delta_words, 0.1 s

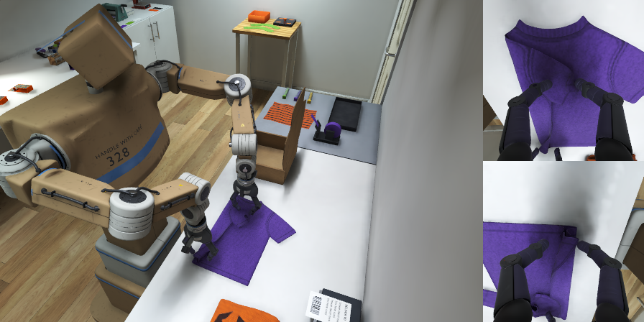R -132 913 605, 0 100 0, -92 0 40, 46, tips 0 -32 146, 0 31 147. L 17 910 796, 0 100 0, 92 0 -40, 36, tips 0 27 146, 0 -26 147. Base. Camera 947, 0 64 76, 100 0 0

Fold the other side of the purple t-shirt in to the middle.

R open 14t500494500i500507500 L near 1 close 1t500501500i500500500
